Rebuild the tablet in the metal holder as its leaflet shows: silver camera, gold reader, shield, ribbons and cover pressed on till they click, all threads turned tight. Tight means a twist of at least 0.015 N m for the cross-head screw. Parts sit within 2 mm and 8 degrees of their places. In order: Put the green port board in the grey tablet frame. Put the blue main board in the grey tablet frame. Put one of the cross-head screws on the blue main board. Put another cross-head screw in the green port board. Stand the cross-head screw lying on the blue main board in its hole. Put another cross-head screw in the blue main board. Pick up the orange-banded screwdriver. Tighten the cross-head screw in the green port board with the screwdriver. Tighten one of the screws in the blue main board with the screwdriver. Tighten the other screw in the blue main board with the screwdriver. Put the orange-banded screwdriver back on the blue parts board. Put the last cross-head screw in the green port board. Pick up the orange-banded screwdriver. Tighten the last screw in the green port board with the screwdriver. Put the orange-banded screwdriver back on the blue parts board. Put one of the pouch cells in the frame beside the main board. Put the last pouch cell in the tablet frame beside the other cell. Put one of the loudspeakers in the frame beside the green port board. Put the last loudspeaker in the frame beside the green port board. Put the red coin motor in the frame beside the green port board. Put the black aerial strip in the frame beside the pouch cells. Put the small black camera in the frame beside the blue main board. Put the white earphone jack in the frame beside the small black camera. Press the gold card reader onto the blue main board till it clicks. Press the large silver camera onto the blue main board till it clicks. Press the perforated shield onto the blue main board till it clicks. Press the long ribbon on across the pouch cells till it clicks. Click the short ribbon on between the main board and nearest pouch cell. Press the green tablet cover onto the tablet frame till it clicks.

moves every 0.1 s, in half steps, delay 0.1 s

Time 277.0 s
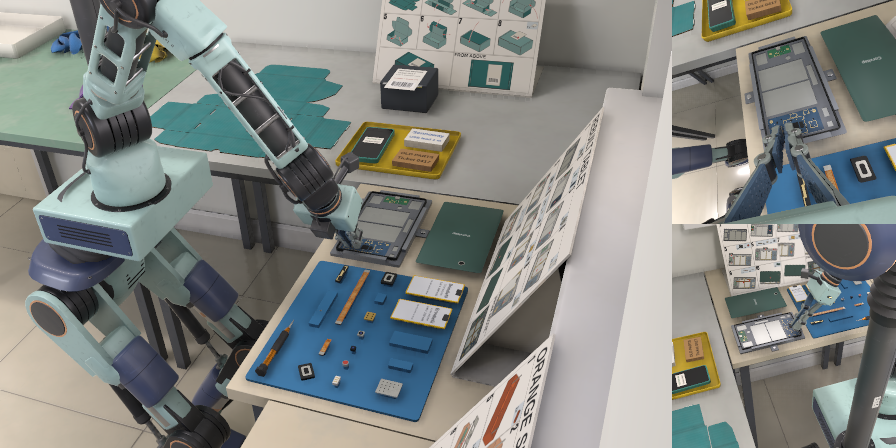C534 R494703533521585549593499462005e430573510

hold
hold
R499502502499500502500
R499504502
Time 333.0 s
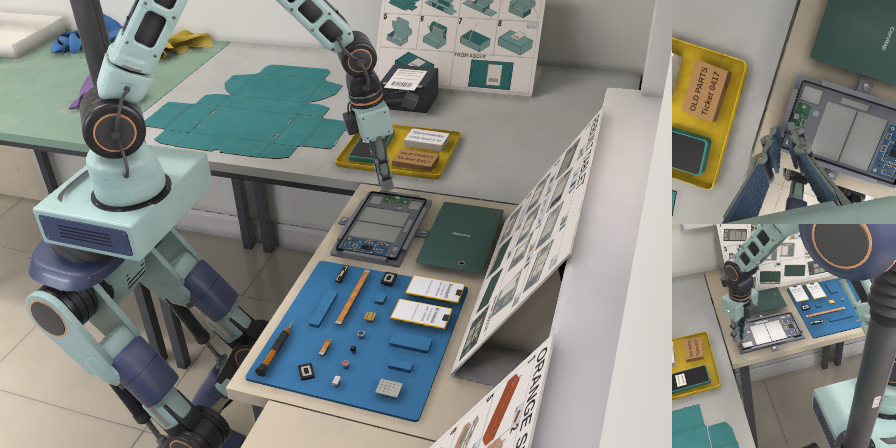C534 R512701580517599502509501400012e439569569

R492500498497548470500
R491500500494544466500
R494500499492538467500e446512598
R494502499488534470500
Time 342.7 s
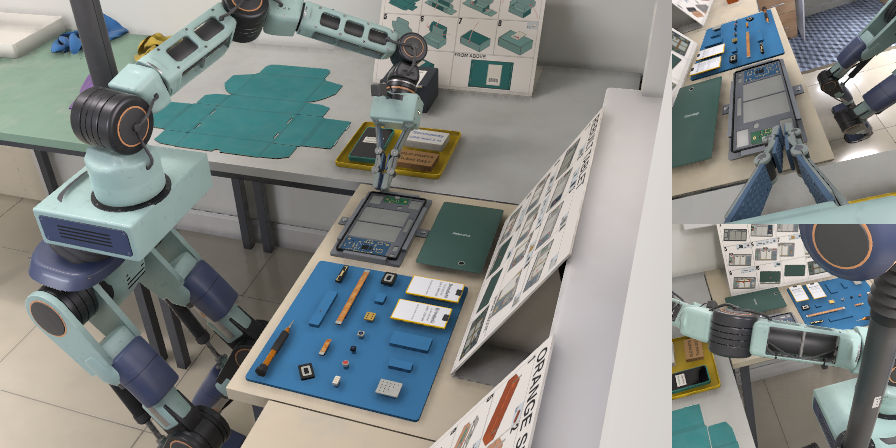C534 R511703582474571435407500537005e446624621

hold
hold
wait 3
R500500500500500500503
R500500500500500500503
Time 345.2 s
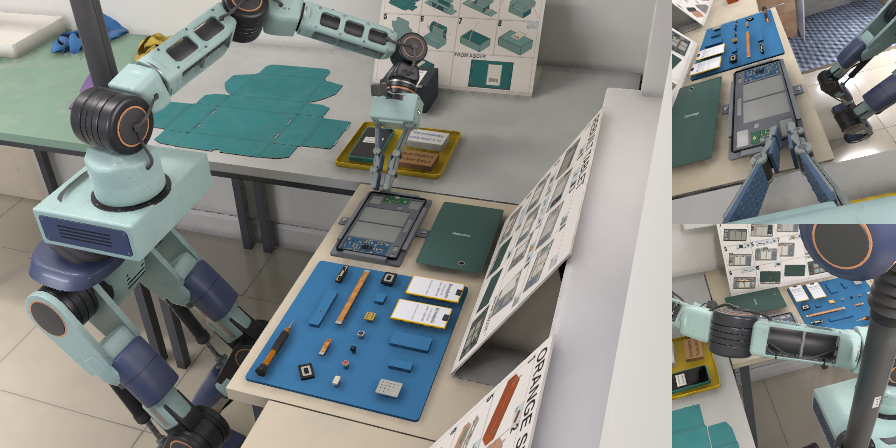C534 R511703582474571435407500537013e446624621

hold
hold
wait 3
R500500500500500500505
hold
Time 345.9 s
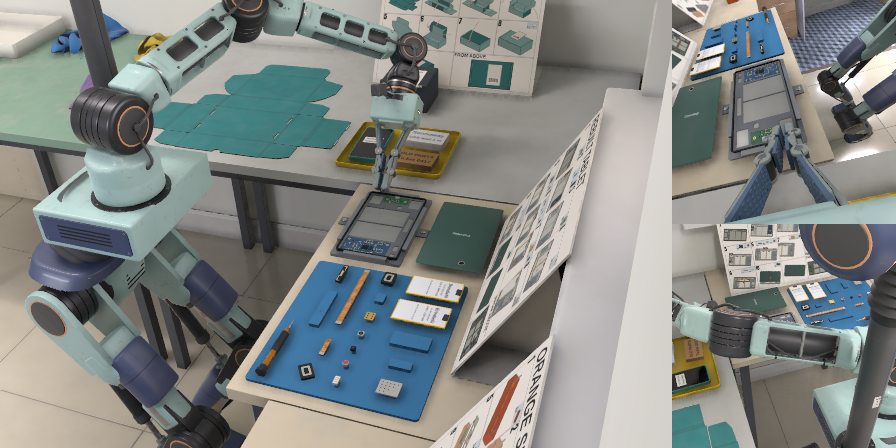C534 R511703582474571435407500537005e446624621

hold
hold
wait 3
R500500500500500500503
R500500500500500500503
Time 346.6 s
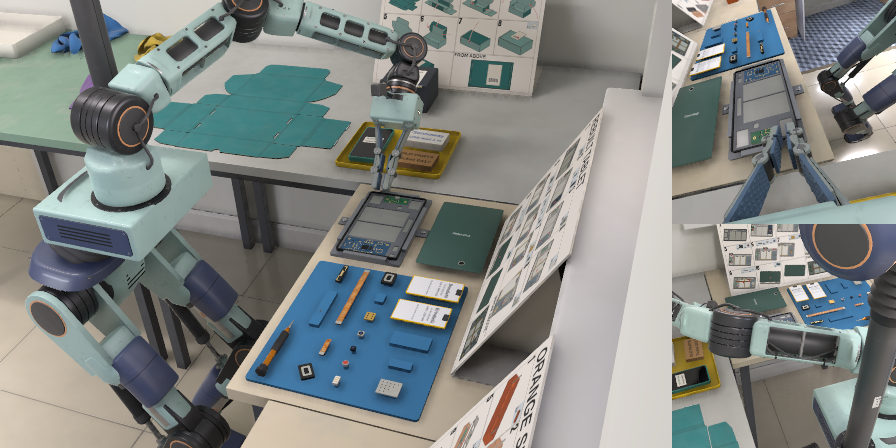C534 R511703582474571435407500537010e446624621

R500500500500500500503
R500500500500500500495
hold
hold
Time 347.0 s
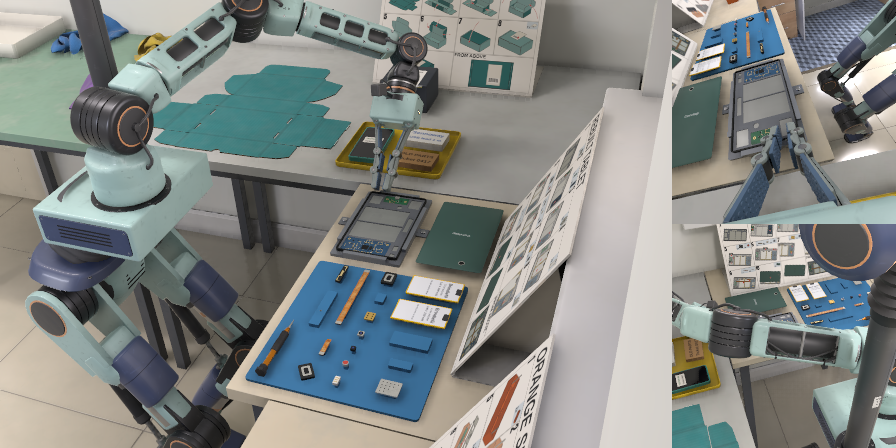C534 R511703582474571435407500537005e446624621

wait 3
R502500501
R503500504
R501502503
R500504500
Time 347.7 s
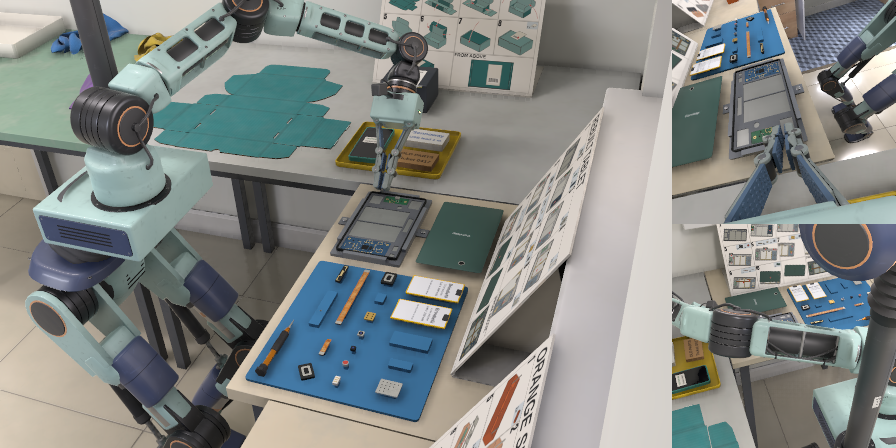C534 R511703583474571435407500537005e446624621

hold
hold
hold
R500502500
R500504500
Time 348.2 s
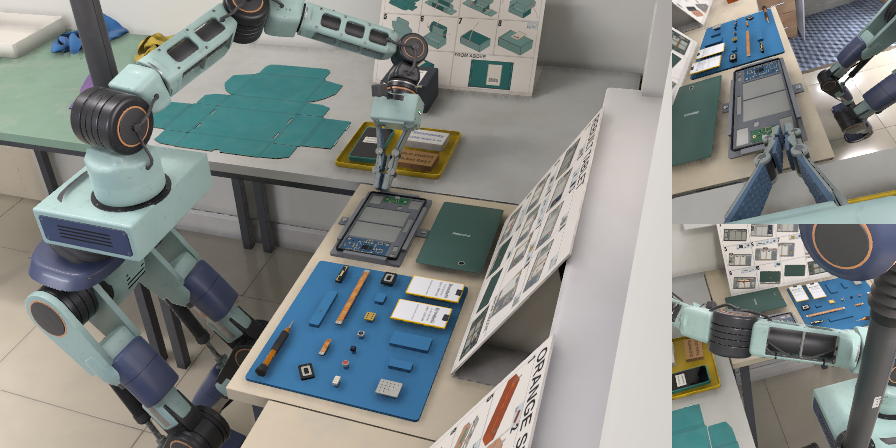C534 R511703583474571435407500537005e446624621

hold
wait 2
R500500500498500499500
R500500500497500501500
R500500500497500501500
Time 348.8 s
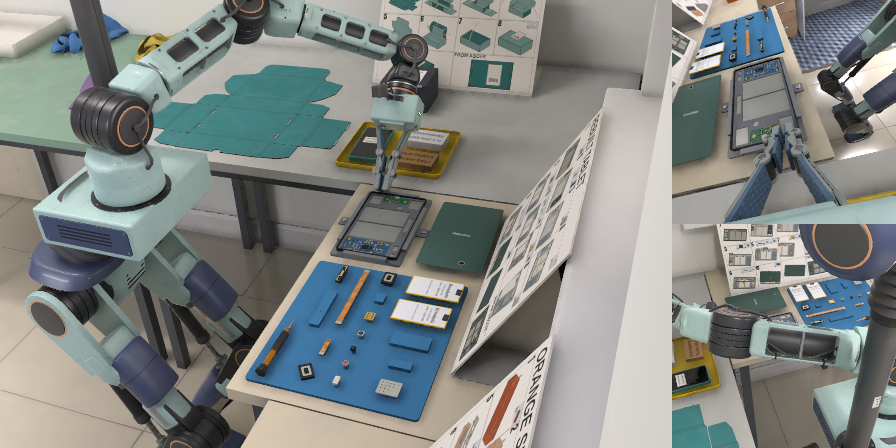C534 R511704583474571434407501537005e446625621

hold
hold
R504498502
R506498501
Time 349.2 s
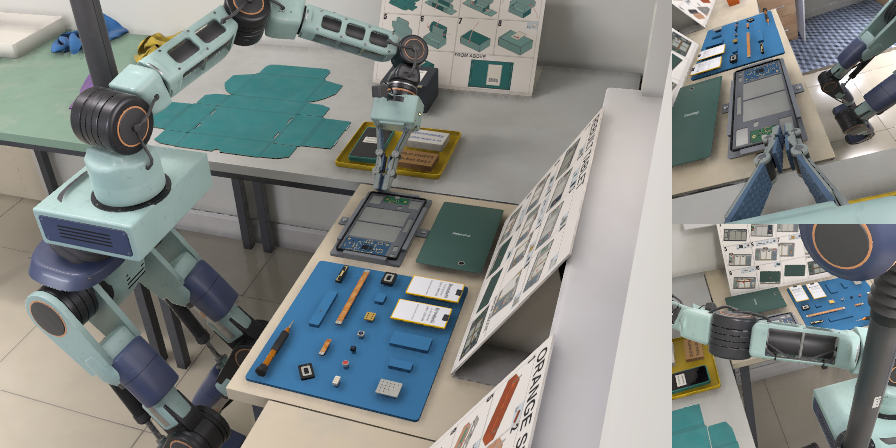C534 R511704583474570433407501537005e447626621

hold
hold
hold
hold
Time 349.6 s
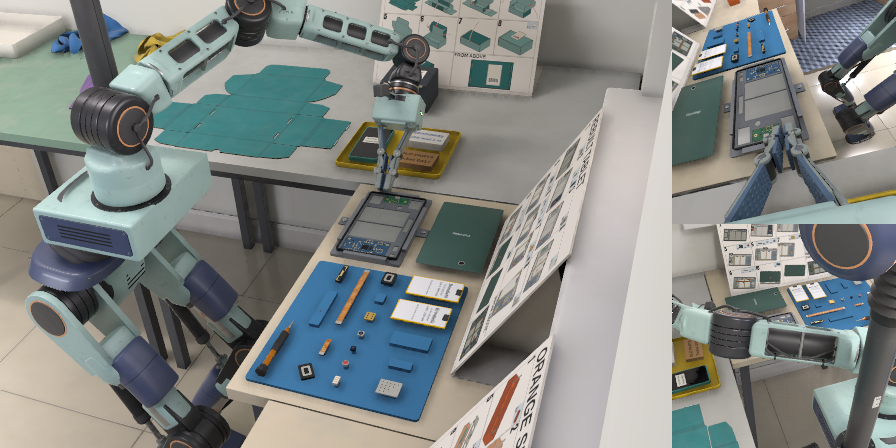C534 R512704583474570433407501537005e447626620

R500496500
R500494500
R504494495
R509496491
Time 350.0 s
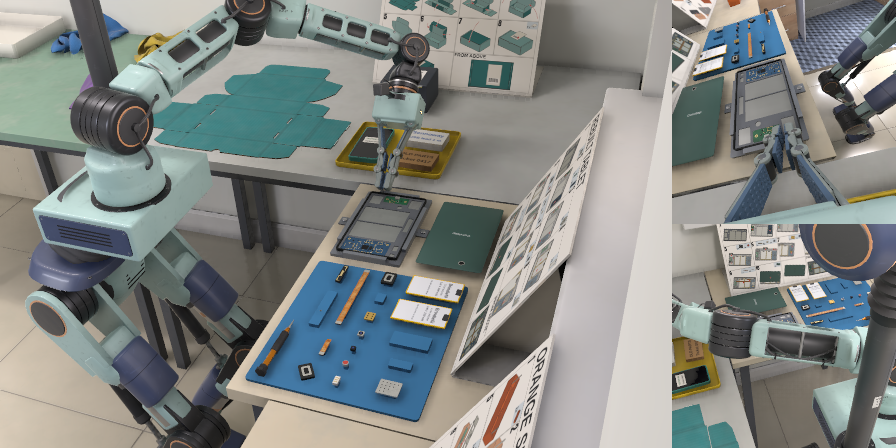C534 R512703582474570433407501537005e447625620

R509500486
R506502487
R503502493
hold
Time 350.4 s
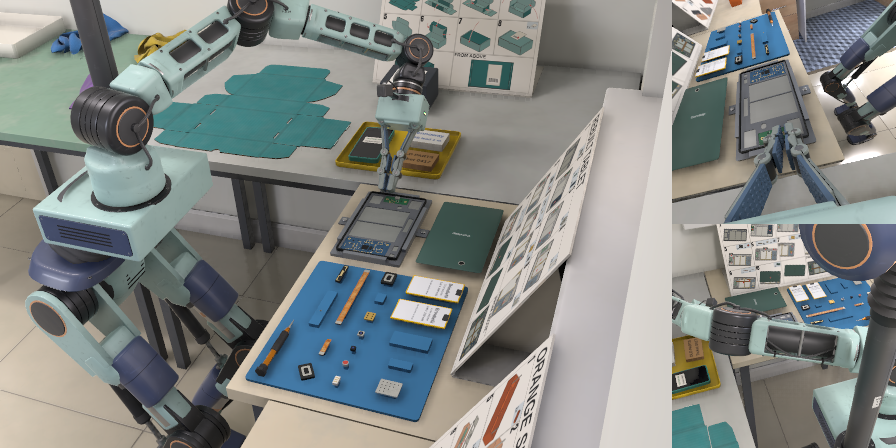C534 R514703580474570433407500537005e449626619

hold
R500504500
R499506497
R499508497
R500506500
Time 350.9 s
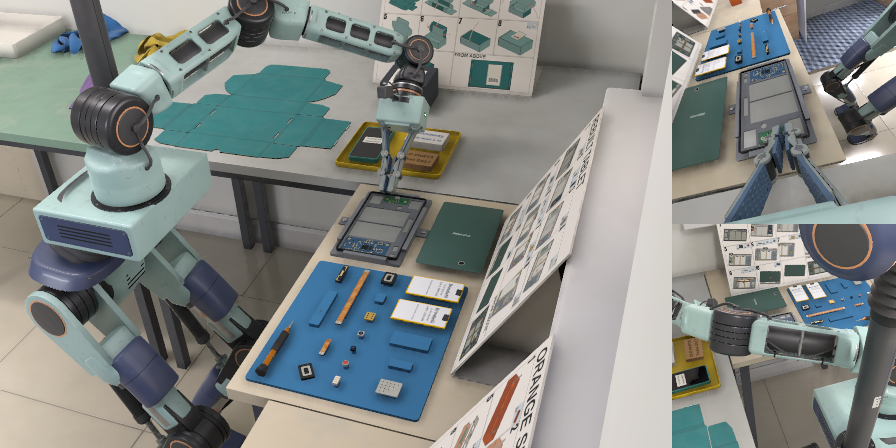C534 R514704580474570433407501537005e449626619

hold
R501500503
hold
hold
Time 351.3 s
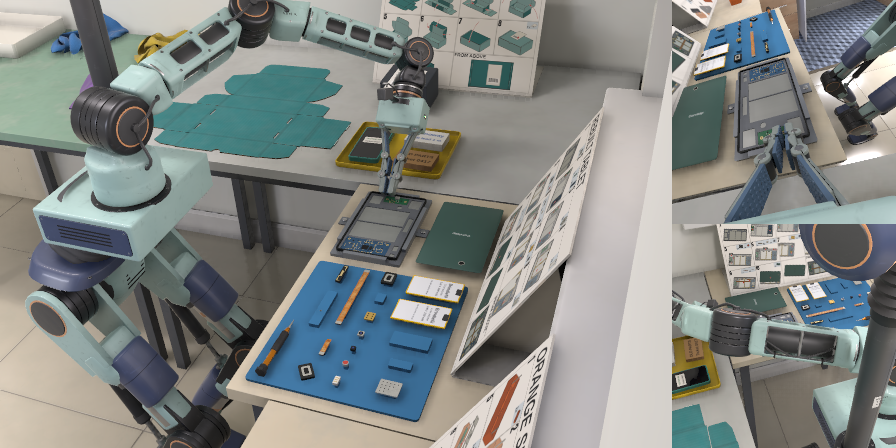C534 R514704580474570433407501537005e449626619

hold
hold
hold
hold
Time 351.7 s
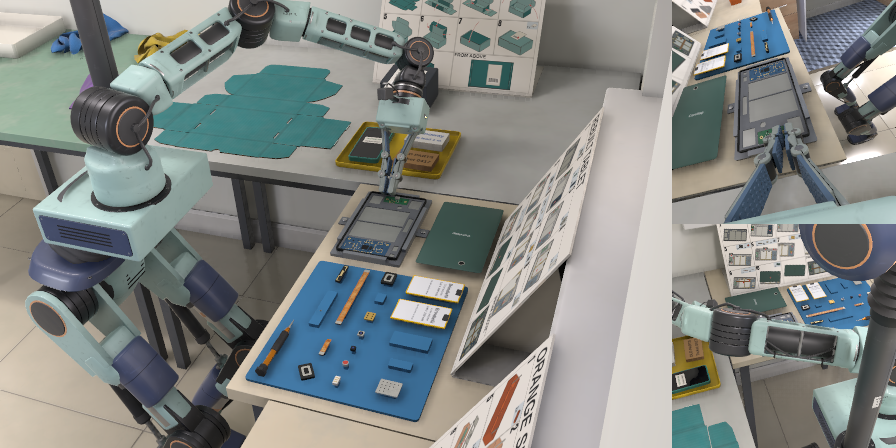C534 R514704580474570433407501537005e449626619

hold
R501500498
R504500497
R504500495
R504500497
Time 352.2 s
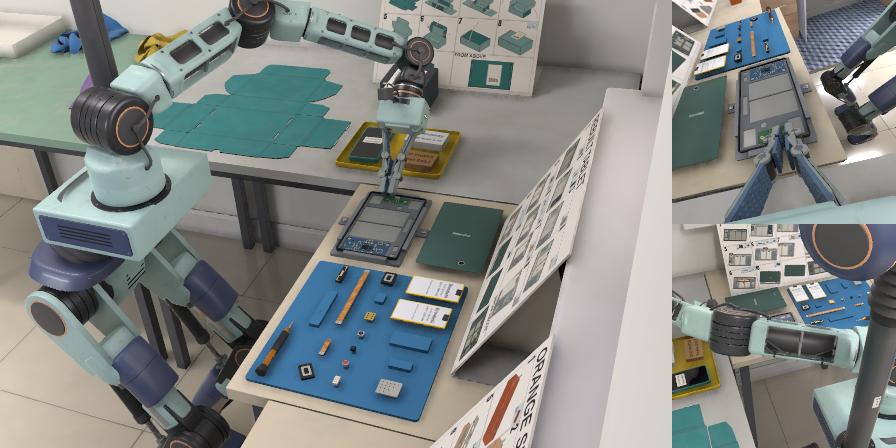C534 R514704580474570433407501537005e449627619

R504500502
R503500504
hold
hold
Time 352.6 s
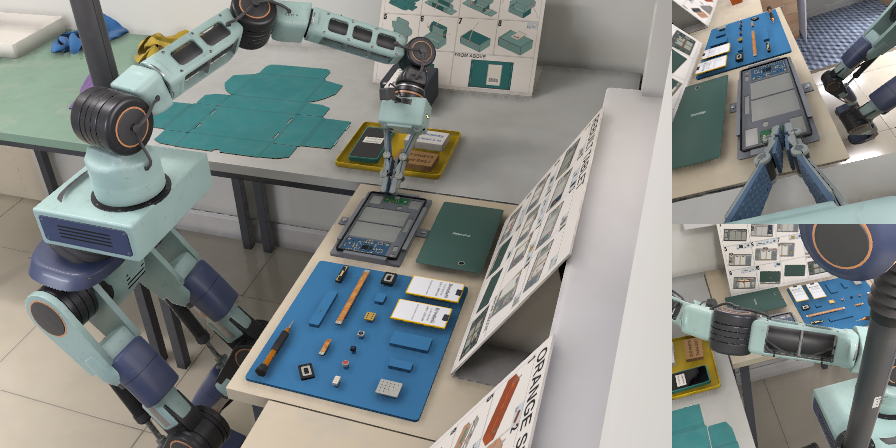C534 R515704580474570433407501537005e450627618

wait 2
R501502503
hold
R501502503
R501502503
hold
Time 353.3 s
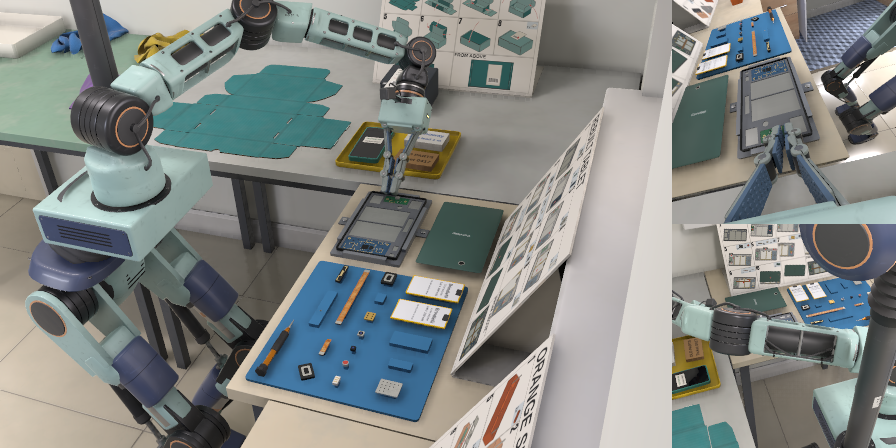C534 R515704580474570433407501537005e450627618

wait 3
R500502504
hold
hold
R499500502
R500498500
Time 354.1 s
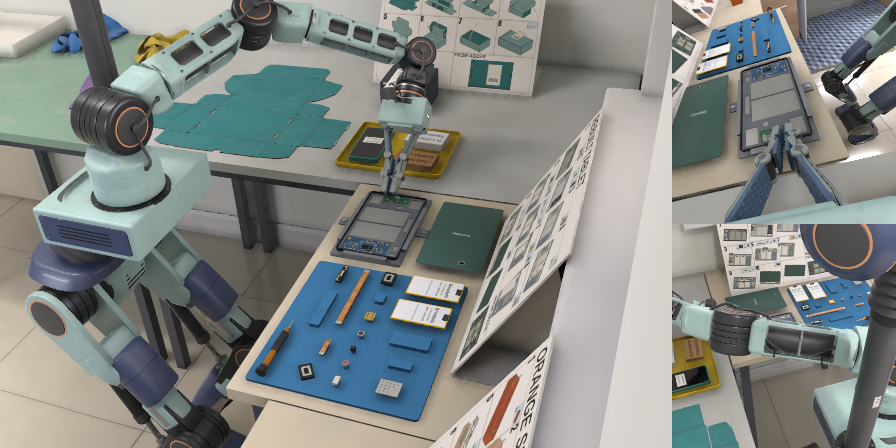C534 R515704580474570433407501537004e450627618

R500492500
R499488497
R499490497
hold
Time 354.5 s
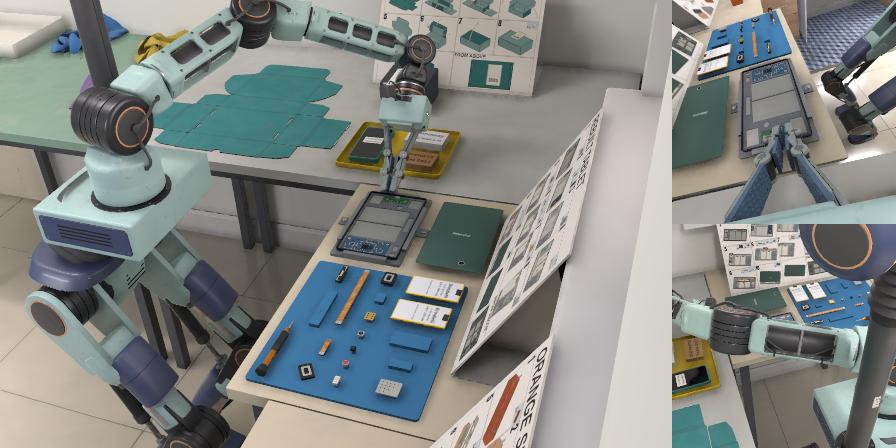C534 R515702580474570433407501537005e450626618

hold
hold
R500492500500492500500
R500484500500482500500
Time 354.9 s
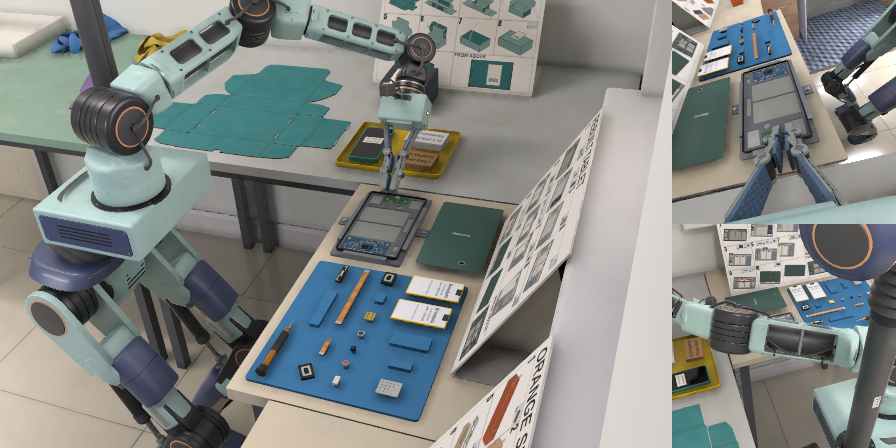C534 R515702580476570433406500534005e449625619

R497486501503464499500
R496494500503450499500
R495496502502442501500
R496496503504442502500
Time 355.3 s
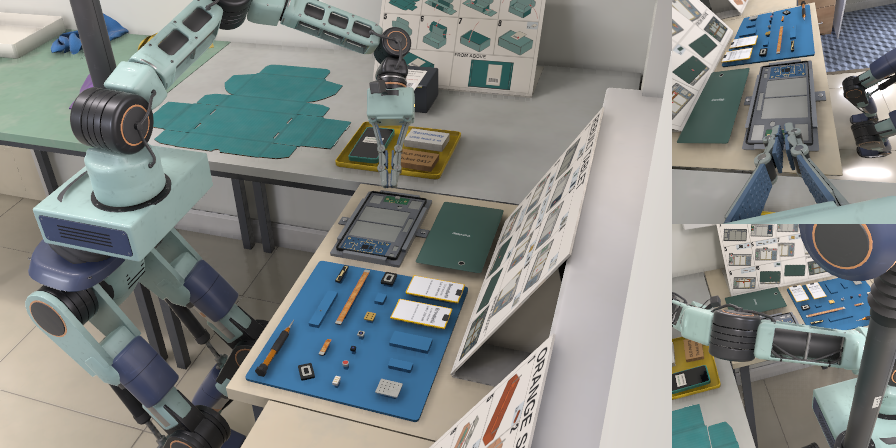C534 R514700580499571430400500501005e434615626

R495498502504442500500
R495498502503442499500
R495498502502442501500
R495498502503442504500
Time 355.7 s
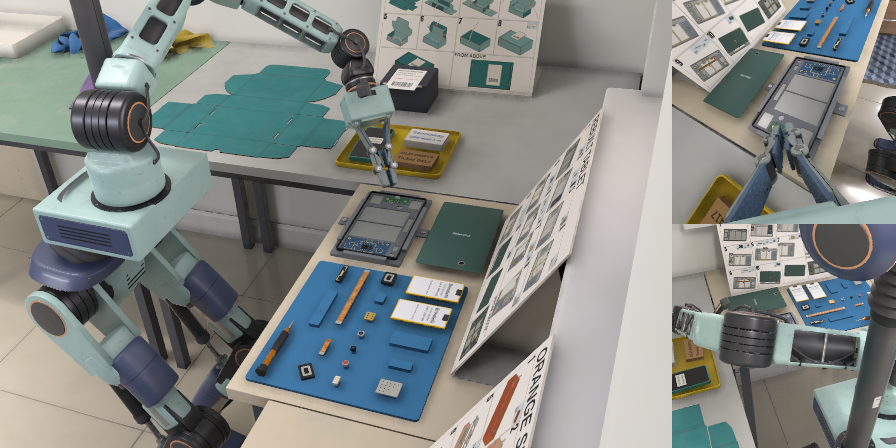C534 R513699580529573438409500458005e418602627

R495498502503444504500
R496500500504444502500
R497500501506444505500
R498500499510448512500
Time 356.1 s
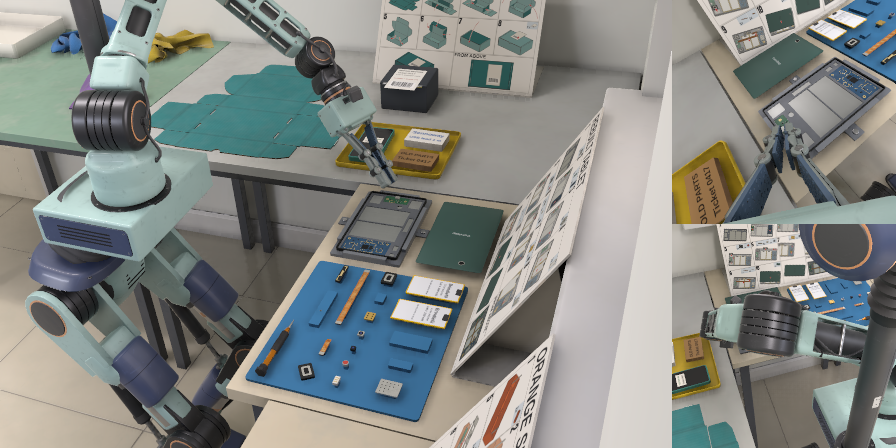C534 R512699580550576458435500424005e412589620

R501502498514454522500
R503504499516458530500
R504500500516462532500e576426352
R504496500514464531500e565452367
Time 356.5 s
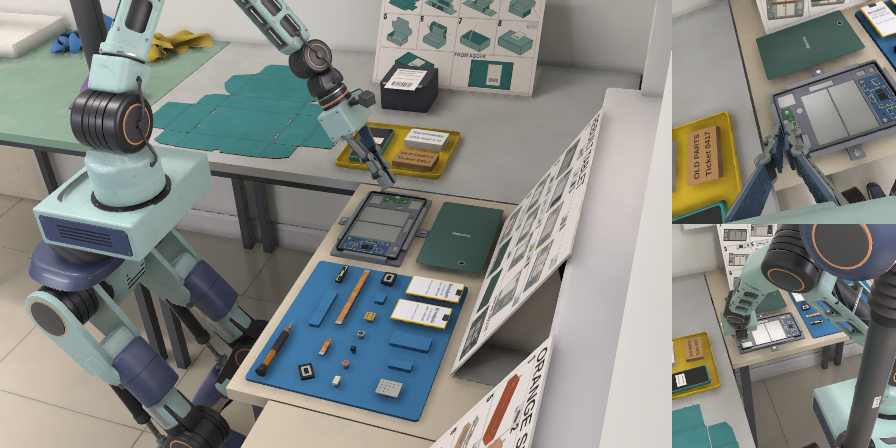C534 R512700579544588482463499407005e425571594

R505498503511462532500e560474385
R508500502509458536500
R506500505508454535500
R504502506503452530500
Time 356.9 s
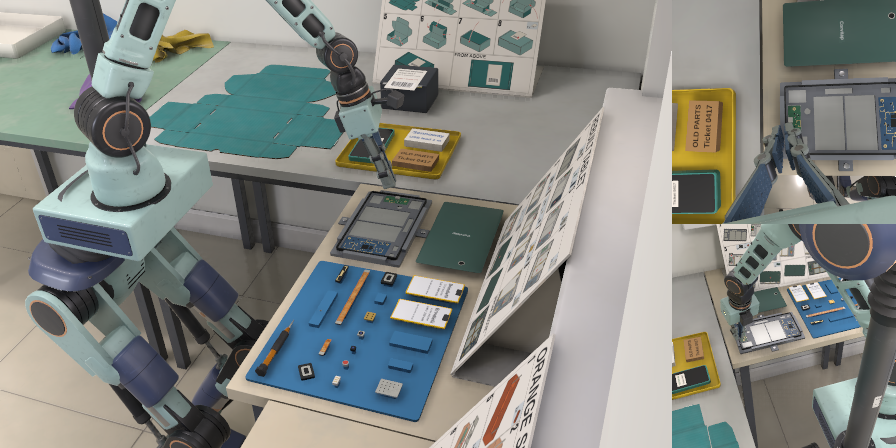C534 R514699580524597498495499400005e437568572

R499504506501448521500
R497504505502446510500
R496502505504446495500
R496500505509448482500
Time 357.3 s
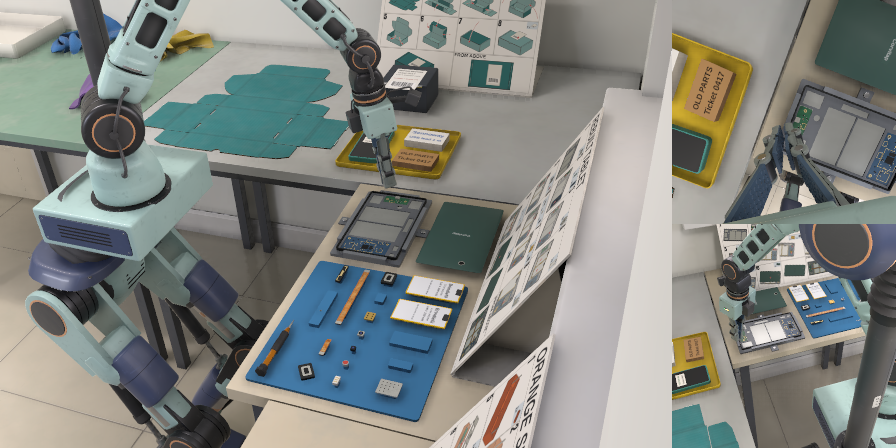C534 R513700581517598506534500406005e442569563

R492500503514452476500
R491500500518456473500
R494500499519462476500e495500400
R495500497519468478500
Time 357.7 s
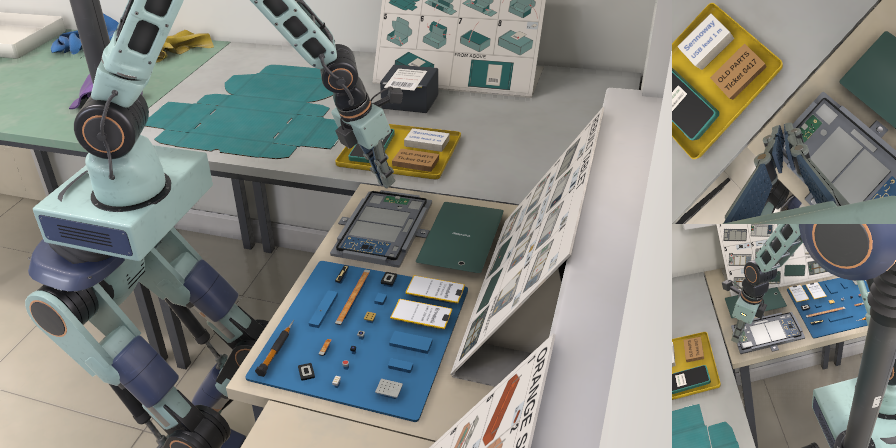C534 R512700581530592524563499423005e439567546

R495502497520470481500e507526375
R497500496519468483500
R498500499518460486500
R500500500516454490500
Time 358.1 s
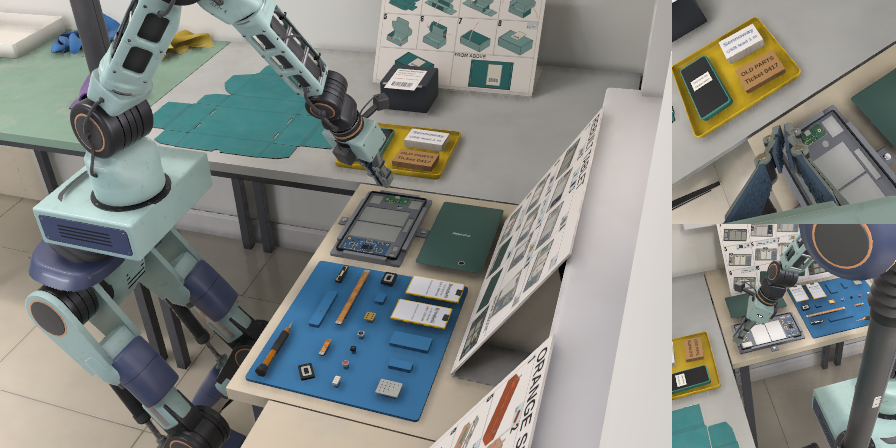C534 R511700581533584543581499441005e441575519

R500504500509456495500
R500508500503466499500
R499506502502482501500
hold
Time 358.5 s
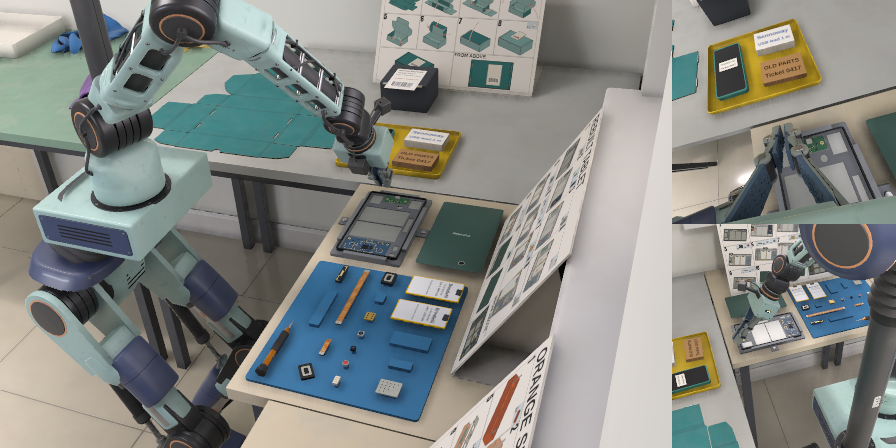C534 R511702581522582554593499463005e443583509

hold
hold
R499508497
R500514496
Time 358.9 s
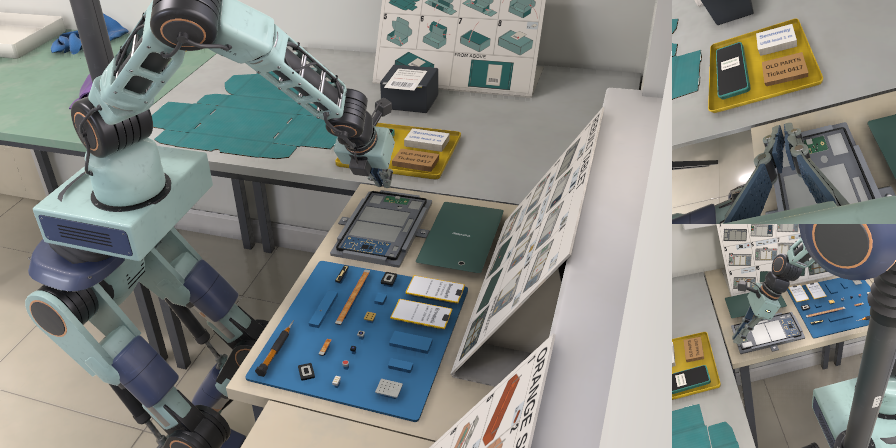C534 R511702580522581554593500463005e444583509

hold
R500502500
hold
hold
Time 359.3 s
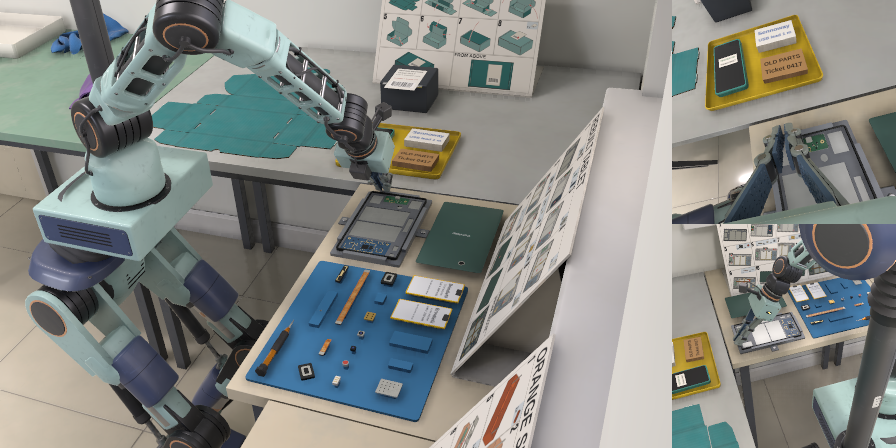C534 R511703580522581554593500463005e444584508

hold
R500502500
R500504500
R500504500
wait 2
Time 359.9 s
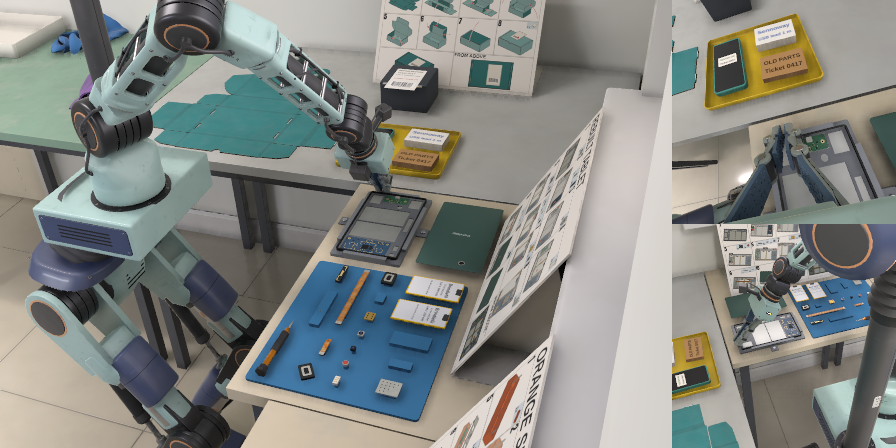C534 R511704580522581554593500463005e445584508

R500502500
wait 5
R501502498
hold
hold
hold
hold
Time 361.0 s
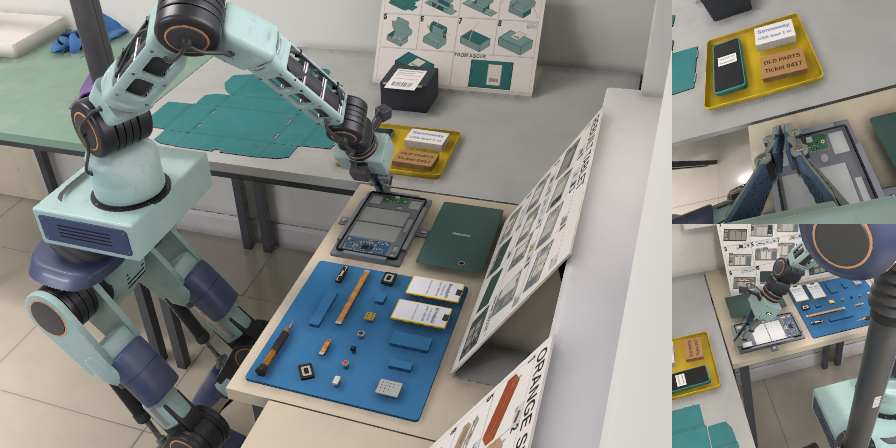C534 R511704580522581554593500463004e445585508

R501500498
hold
hold
hold
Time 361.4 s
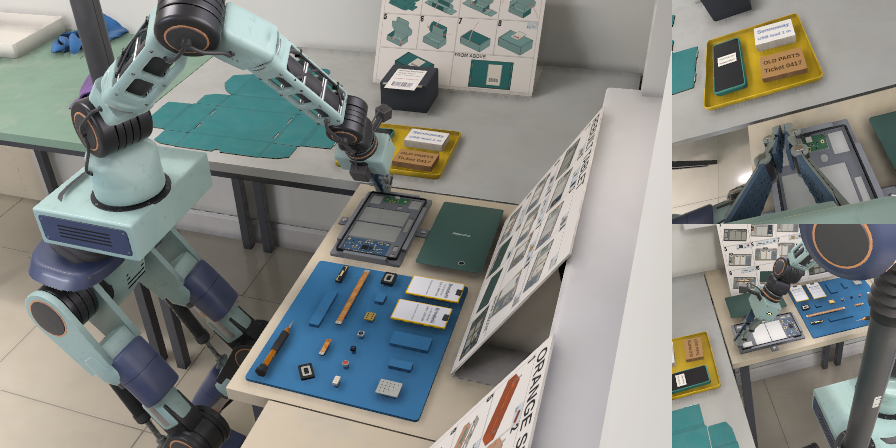C534 R511704580522581554593500463005e445585508

R502502501
hold
R502500501
hold
hold
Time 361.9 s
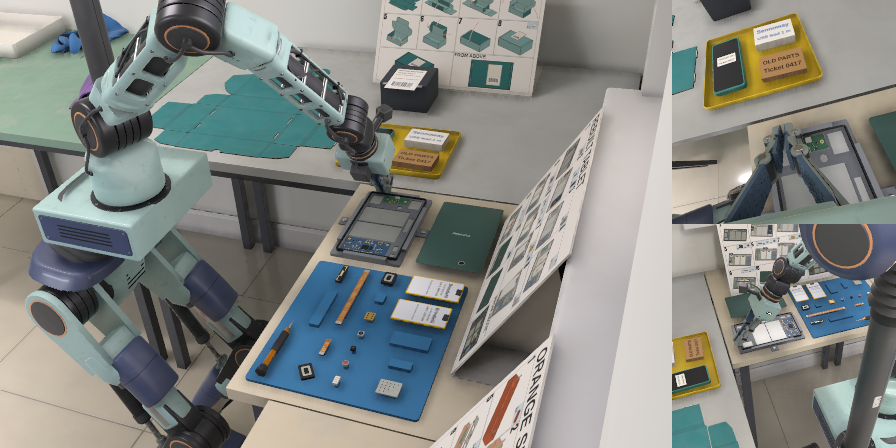C534 R511704580522581554593500463005e445585508

hold
R500500500e500494509
Re498494508
R498500499
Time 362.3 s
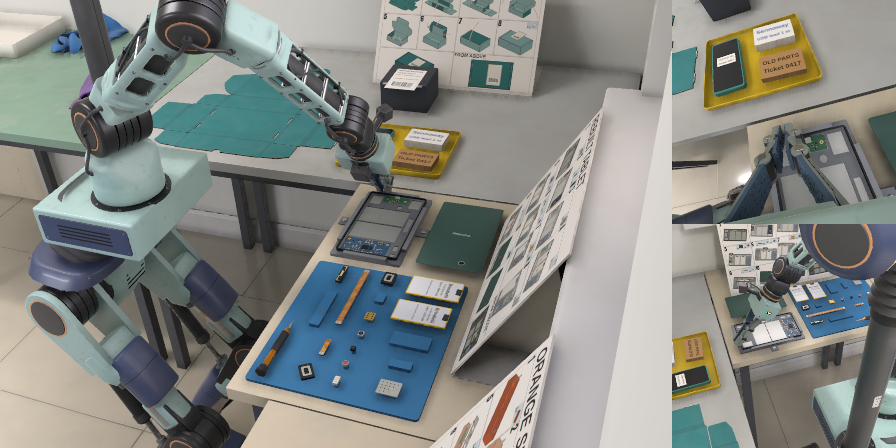C534 R511704580522581554593500463005e445584509

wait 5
R499500502
hold
hold
hold
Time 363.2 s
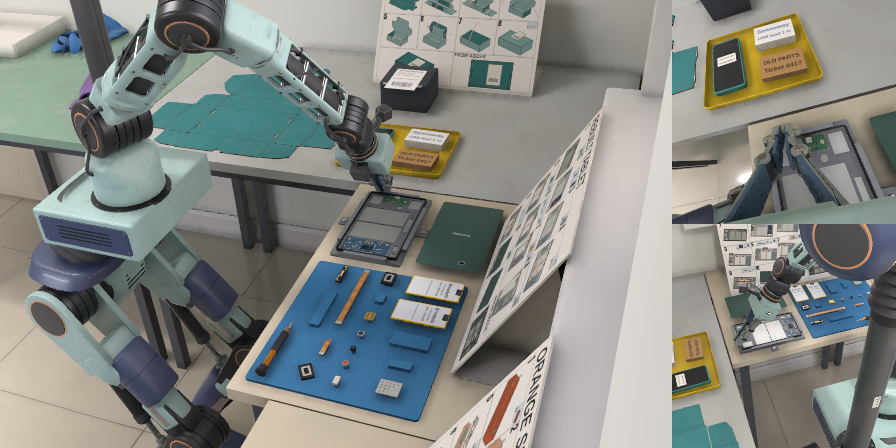C534 R511704580522581554593500463005e445584509

R501500498505500498500
R503498499509500495500
R502498496
R498500499503500499500
